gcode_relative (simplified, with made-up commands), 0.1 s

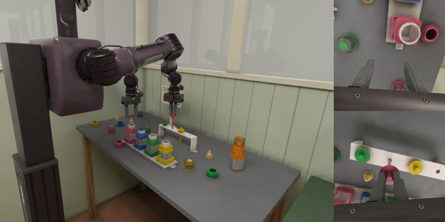R 598 -84 182, 1 0 -100, 25 -97 0, 13. L 438 115 154, -1 0 -100, -100 7 1, 52. Base. Camera -276 -826 518, 71 65 -27, 68 -73 4

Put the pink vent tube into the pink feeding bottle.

T1 G91 G1 X-10.6 Y7.1 Z14.3 A0.0 B0.0 C0.0 S8.4
T2 G91 G1 X16.1 Y21.7 Z0.0 A0.0 B0.0 C0.0 S50.0
